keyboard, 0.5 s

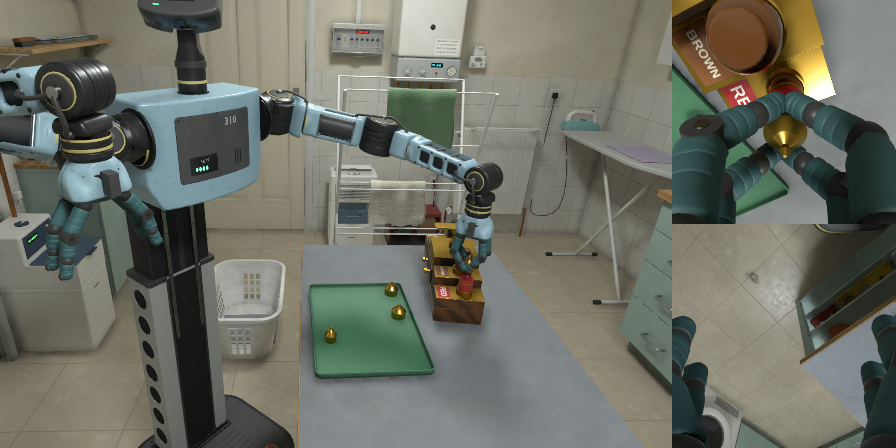R -313 314 593, 0 100 0, 61 0 80, 112, tips 19 -66 131, 19 66 131, -19 66 131, -19 -66 131. L 345 552 1017, -1 100 0, 87 0 -49, 0, tips 19 6 130, 19 -5 130, -19 -5 130, -19 2 130. Base. Camera 707, 1 41 91, 100 -4 0

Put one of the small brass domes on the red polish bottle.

L> f2
